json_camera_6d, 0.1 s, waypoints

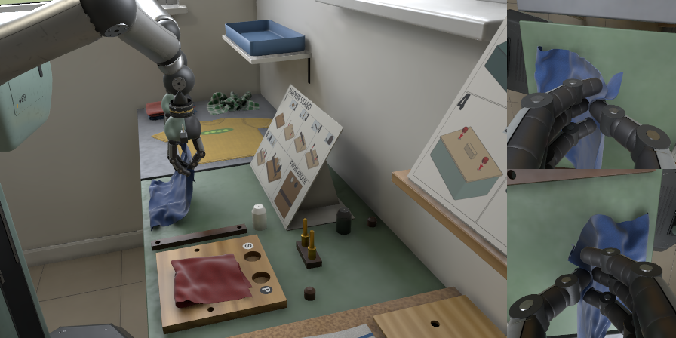R -177 -3 1211, 1 91 42, -97 11 -21, 0, tips 0 -10 144, 23 -1 144, 0 8 148, -23 -4 145. L -223 -93 1403, 2 91 42, 97 -11 21, 0, tips 0 7 144, 23 1 145, 0 -10 148, -23 -1 145. Base. Camera 662, -6 -90 -43
{"right": {"position": [-0.177, -0.003, 1.211], "rotation": [0.240, 0.406, -0.882, -0.971, 0.112, -0.213], "gripper": 0.000, "thumb": [0.000, -0.010, 0.144], "index": [0.023, -0.001, 0.144], "middle": [0.000, 0.008, 0.148], "ring": [-0.023, -0.004, 0.145]}, "left": {"position": [-0.223, -0.093, 1.403], "rotation": [-0.235, -0.407, 0.883, 0.972, -0.113, 0.207], "gripper": 0.000, "thumb": [0.000, 0.007, 0.144], "index": [0.023, 0.001, 0.145], "middle": [0.000, -0.010, 0.148], "ring": [-0.023, -0.001, 0.145]}, "base": [0.000, 0.000, 0.000]}

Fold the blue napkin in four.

{"right": {"position": [-0.157, 0.008, 1.221], "rotation": [0.237, 0.407, -0.882, -0.971, 0.064, -0.232], "gripper": 0.000, "thumb": [0.000, -0.001, 0.141], "index": [0.023, -0.001, 0.144], "middle": [0.000, -0.003, 0.144], "ring": [-0.023, -0.004, 0.145]}, "left": {"position": [-0.202, -0.081, 1.413], "rotation": [-0.237, -0.407, 0.882, 0.971, -0.070, 0.229], "gripper": 0.000, "thumb": [0.000, -0.002, 0.140], "index": [0.023, 0.000, 0.144], "middle": [0.000, 0.000, 0.144], "ring": [-0.023, 0.001, 0.144]}, "base": [-0.001, 0.001, 0.000]}
